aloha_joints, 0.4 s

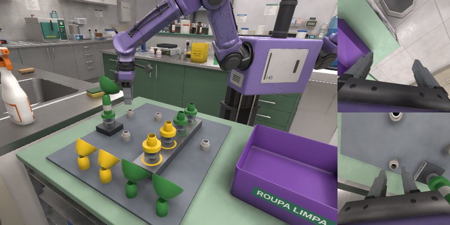R joints 153 27 -88 103 50 -64 8, 105 -680 89, 0 1 -100, 99 -16 0, 36. L joints 152 13 56 91 1 -100 86, 423 17 282, 0 0 -100, 0 100 0, 94. Torso joints 733. Base. Camera 810 -666 371, -88 19 -44, 20 98 4
[2.650, 0.221, 0.985, 1.591, 0.011, -1.748, 1.506, 1.00, 2.668, 0.475, -1.535, 1.794, 0.874, -1.109, 0.133, 0.39, 0.733, 0.000, 0.000, 0.000]

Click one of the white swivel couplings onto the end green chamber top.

[2.650, 0.220, 0.985, 1.589, 0.012, -1.749, 1.506, 1.00, 2.662, 0.494, -1.519, 1.803, 0.872, -1.068, 0.113, 0.39, 0.733, 0.000, 0.000, 0.000]
